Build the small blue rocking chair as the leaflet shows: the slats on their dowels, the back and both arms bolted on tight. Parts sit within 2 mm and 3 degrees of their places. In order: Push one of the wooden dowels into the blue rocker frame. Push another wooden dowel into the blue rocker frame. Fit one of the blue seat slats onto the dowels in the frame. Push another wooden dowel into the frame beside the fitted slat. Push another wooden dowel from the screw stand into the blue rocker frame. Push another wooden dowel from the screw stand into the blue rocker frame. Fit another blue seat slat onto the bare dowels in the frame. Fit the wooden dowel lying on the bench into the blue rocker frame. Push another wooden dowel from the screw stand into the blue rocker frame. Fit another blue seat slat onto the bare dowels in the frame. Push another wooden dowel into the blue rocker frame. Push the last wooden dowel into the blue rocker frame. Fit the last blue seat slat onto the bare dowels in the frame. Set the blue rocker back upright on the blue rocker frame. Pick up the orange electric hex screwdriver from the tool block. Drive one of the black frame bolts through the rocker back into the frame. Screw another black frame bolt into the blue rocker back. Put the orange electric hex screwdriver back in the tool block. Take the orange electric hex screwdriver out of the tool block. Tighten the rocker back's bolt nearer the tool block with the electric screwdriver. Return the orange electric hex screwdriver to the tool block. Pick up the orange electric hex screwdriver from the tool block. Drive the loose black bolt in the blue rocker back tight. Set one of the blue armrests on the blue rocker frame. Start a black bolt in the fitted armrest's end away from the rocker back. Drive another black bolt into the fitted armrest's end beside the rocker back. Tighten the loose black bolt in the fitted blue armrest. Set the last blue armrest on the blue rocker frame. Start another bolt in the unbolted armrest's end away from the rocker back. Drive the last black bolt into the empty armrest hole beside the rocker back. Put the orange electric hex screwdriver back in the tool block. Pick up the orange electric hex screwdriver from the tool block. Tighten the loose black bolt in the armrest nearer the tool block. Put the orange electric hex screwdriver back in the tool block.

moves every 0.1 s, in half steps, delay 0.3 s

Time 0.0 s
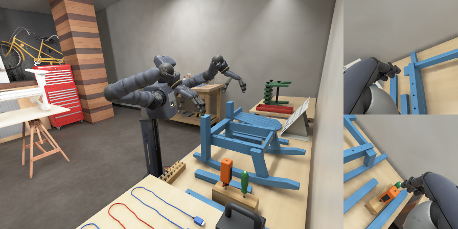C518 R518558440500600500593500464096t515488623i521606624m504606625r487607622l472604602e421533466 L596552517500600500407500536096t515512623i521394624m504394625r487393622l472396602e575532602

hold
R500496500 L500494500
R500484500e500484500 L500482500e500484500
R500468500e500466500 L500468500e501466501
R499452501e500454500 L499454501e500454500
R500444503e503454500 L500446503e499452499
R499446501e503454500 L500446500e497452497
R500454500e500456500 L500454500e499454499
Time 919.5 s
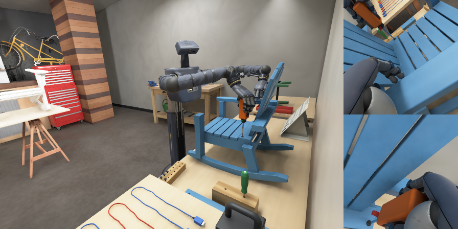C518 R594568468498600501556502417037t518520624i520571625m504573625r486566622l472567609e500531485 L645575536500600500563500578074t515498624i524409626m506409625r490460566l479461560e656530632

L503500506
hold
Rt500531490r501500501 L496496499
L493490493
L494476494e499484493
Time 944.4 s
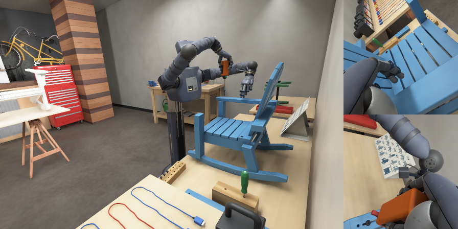C518 R599519574499600497599501512037t518520624i520571626m504573626r488565622l472567609e525489510 L628567550500600500562500578074t515498625i524409626m507409626r490460565l479461560e656525645

R496520504
R499524499
hold
R500498500
hold
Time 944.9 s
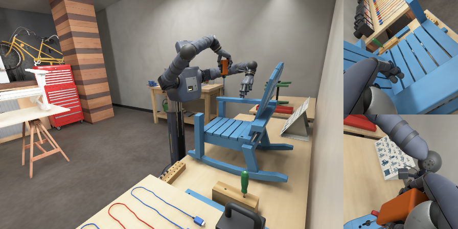C518 R598519574500600499599500512037t518520624i520571626m504573626r488565622l472567609e525489509 L627567550500600500562500578074t515498625i524409626m507409626r490460565l479461560e656525645

hold
hold
R493506501
R487514504
R489514503
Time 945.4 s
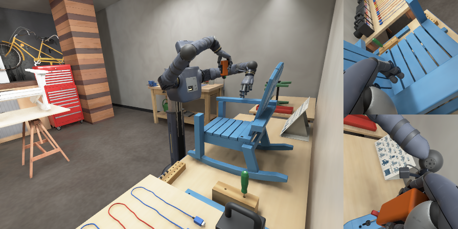C518 R598519574500600499599500512037t518520624i520571626m504573626r488565622l472567609e525489509 L627567550500600500562500579074t515498625i524409626m507409626r490460565l479461560e656525645

R496506501
hold
hold
hold
hold
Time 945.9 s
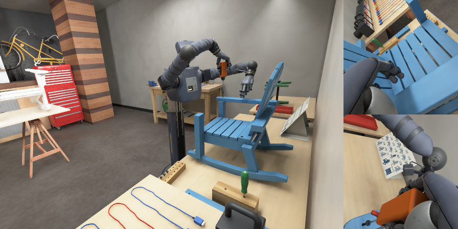C518 R596522575500600499599500512037t518520624i520571626m504573626r488565622l472567609e524490508 L627567550500600500562500578074t515498625i524409626m507409626r490460565l479461560e656525645

R497500500t501528492m500487495
R497502500
R499504499
R499504499
R500506500t500529491i499483495
R500506500
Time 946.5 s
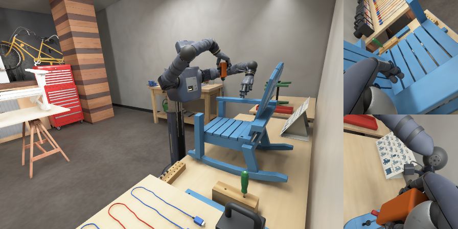C518 R596523575500600499599500512037t519520624i520571626m504573626r488564622l472567609e524490508 L627567550500600500562500578074t515498625i524409626m507409626r490460565l479461560e656525645

R499504501e496496501
Rt500530491m501487495
hold
Rt500531490
R499498499
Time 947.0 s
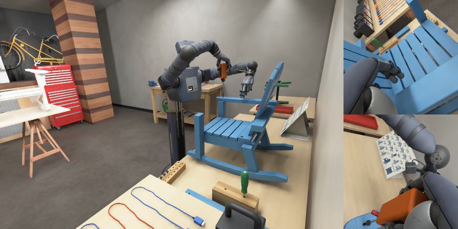C518 R596524575500600499599500512037t519520624i520571625m504573626r488564622l472567609e524490508 L628567550500600500562500578074t515498625i524409626m507409626r490460565l479461560e656525645

R500506500
R499516501
R499520504
R499518504
R499518501
R499518501
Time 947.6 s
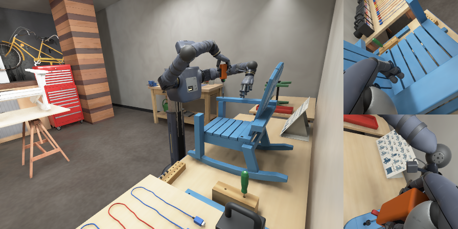C518 R596527575500600499599500512037t519520624i520571625m505573625r488564622l472567609e524491507 L627567550500600500562500578074t515498625i524409626m507409626r490460565l479461560e656525645

R499514499
R499516499t499532490i500482495m500486495r500499500
R501516499t499533490i500481495
R501516499t500534489
Rr500501501
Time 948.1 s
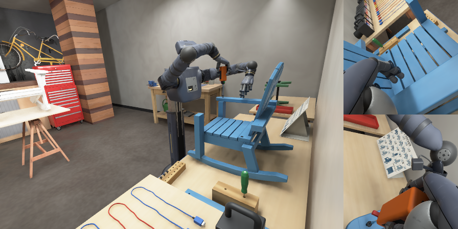C518 R596530575501600499599499512037t519520624i520571625m505573625r488564621l472567609e525492507 L627567550500600500562500578074t515498625i524409626m507409626r490460565l479461560e656525645

hold
R499516499
hold
R501508499t499534489r500502500
R501502499
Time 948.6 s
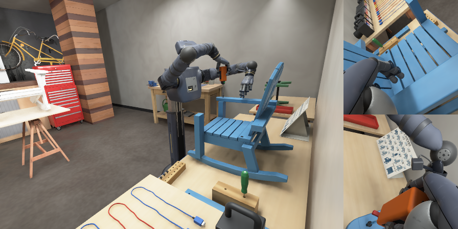C518 R596530575501600499599499512037t519520624i520571625m504573625r487564622l472567609e525493507 L627567550500600500562500578074t515498625i524409626m507409626r490460565l479461560e656525645

R501500499
Rr501498500
hold
Rt500533490
Rr500501500
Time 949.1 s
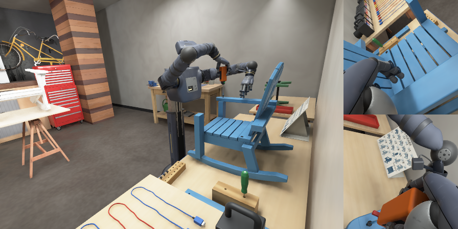C518 R596530575500600499599500512037t518520624i520571625m504573625r487565622l472567609e525493507 L628567550500600500562500579074t515498625i524409626m507409626r490460565l479461560e656525645

hold
R500498497
R503494494t500532490i500482495m500486496r500499500
R504486493
R503476497t500531491
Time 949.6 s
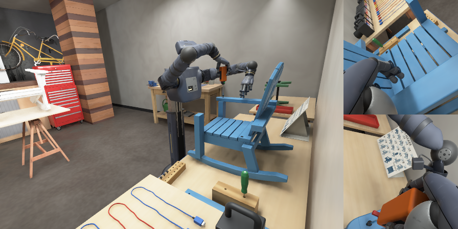C518 R596530575500600499599500512037t518520624i520571625m504573625r487565622l472567609e525493507 L627567550500600500562500578074t515498625i524409626m507409626r490460565l479461560e656525645

R500476500500500500500t500530491r501501500
hold
Ri500483495
Rt500529492m501487496r500499500
hold
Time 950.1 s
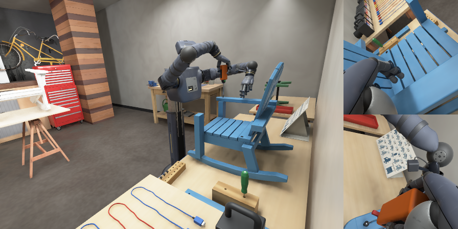C518 R597526574500600499599500512037t518520624i520571625m504573625r487565622l472567609e525492507 L627567550500600500562500578074t515498625i524409626m507409626r490460565l479461560e656525645

hold
R489480492t500530491i500484496r500502500
R476468479
R453482456e446504469
R432508435i500483496r501498499e424522449
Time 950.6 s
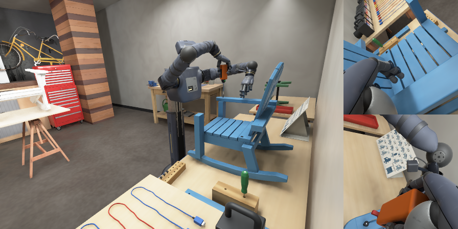C518 R596526574500600499599500512037t518520625i520571625m505573625r487565622l472567609e524492507 L627567550500600500562500578074t515498625i524409626m507409626r490460565l479461560e656525645

R421520421e409536441
R419520420e405544445
R421520424e401546455
R422522425e395550463
R424520427
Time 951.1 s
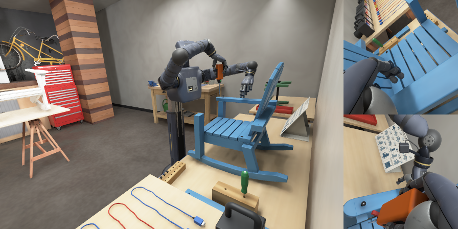C518 R581526559500600499599500512037t518520624i520571626m505573626r487565622l472567609e504498495 L627567550500600500562500579074t515498625i524409626m507409626r490460565l479461560e656525645

R422520425t501529492i500484496r500498500
R422522422
R422522422
R421520424t500528492r501500500
R422520425e385550527
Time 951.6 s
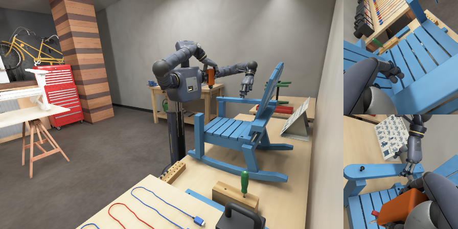C518 R561532539500600499599500512037t518520624i521571626m505573626r487565622l472567609e475513488 L627567550500600500562500579074t515498625i524409626m507409626r490460565l479461560e656525645

R424520424e391542538
R424520424e398540545
R424520424e407536551
R422522425
R422522425
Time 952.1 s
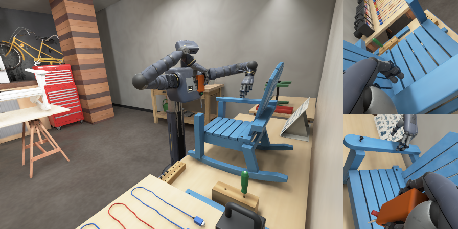C518 R540538518500600499599500512037t518520624i521571626m505573626r487565622l472567609e445527496 L627567550500600500562500579074t515498625i524409626m507409626r490460565l479461560e656525645

R424522424
R425528425
R426536427
R431546431
R435556435
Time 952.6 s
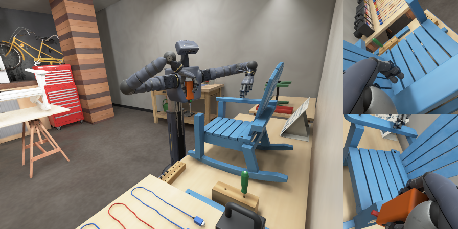C518 R519545498500600499599500511037t518520624i521571626m505573626r487565622l472567609e426533511 L627567550500600500562500578074t515498625i524409626m507409626r490460565l479461560e656525645

R438568441499500501500
R443576446e477504528
R452584452e484506521
R456588456e490504516
R459592459t501528492i499484496m500488496r500499499
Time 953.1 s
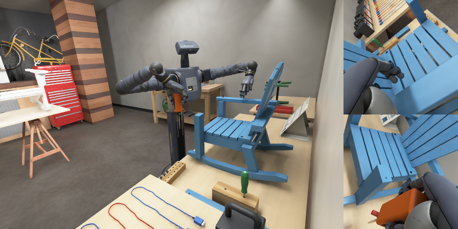C518 R501560481500600500599500511037t518520624i521571626m505573626r487565622l472567609e418534522 L627567550500600500562500579074t515498625i524409626m507409626r490460565l479461560e656525645

R460592460
R462594462
R462594465r500498500
R463590466
R467582468
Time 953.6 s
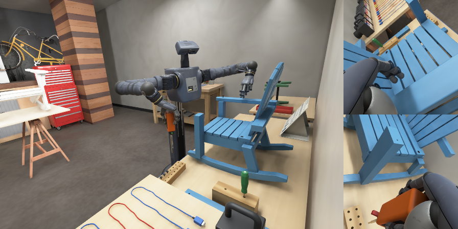C518 R490585469500600499599500511037t519520624i520571626m505573626r487565622l472567609e417534524 L627567550500600500562500578074t515498625i524409626m507409626r490460565l479461560e656526645

R479566479r501500500
R492548492
R499526501
hold
hold
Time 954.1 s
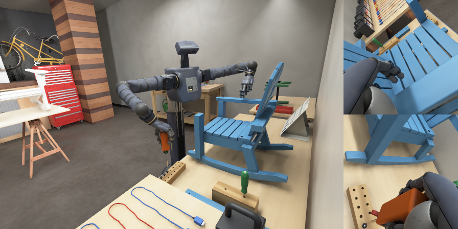C518 R482607461500600500599500511037t519520624i520571626m505573625r487565622l472567609e420535519 L627567549500600500562500578074t515498625i524409626m507409626r490460565l479461560e656526645

hold
hold
hold
R500502500
R500508500
R500508500
